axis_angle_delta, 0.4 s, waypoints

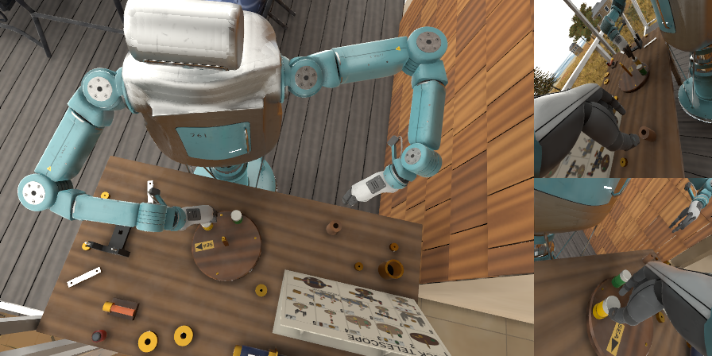R 329 -64 103, -1 0 -100, -11 99 0, 17, tips 16 24 125, 15 70 125, 7 43 74. L 335 381 224, 0 -1 -100, -34 94 -1, 29, tips 15 -17 124, 15 -78 125, 6 -43 74. Base. Camera 577 82 1122, -34 6 -94, 10 99 2

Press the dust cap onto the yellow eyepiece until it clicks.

right position: 0.0 0.0 -0.3; rotation: -0.72 0.32 0.62 0.1; gripper: 0.7; thumb: -0.1 0.7 0.0; index: 0.0 -0.8 0.0; middle: 0.0 0.0 0.0
left position: 0.0 0.0 0.0; gripper: 2.8; thumb: 0.0 0.0 0.0; index: 0.0 0.1 0.0; middle: 0.0 0.0 0.0
base: 0.0 0.0 0.0
